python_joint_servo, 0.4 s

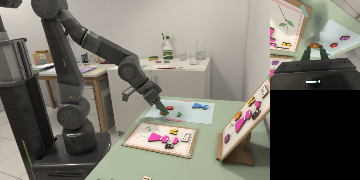R joints -3 7 117 10 24 -16, 448 -30 40, 54 10 -84, -17 98 0, 31. Torso joints 245. Base. Camera 414 -759 391, -10 94 -33, 99 7 -10
arm.servo_j([-0.044, 0.115, 2.040, 0.183, 0.420, -0.274])
arm.gripper.move(0.031)
torso.move(0.245)
base.move(0.000, 0.000, 0.000)

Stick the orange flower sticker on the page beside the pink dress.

arm.servo_j([0.249, 0.110, 1.991, 0.452, 0.554, -0.758])
arm.gripper.move(0.029)
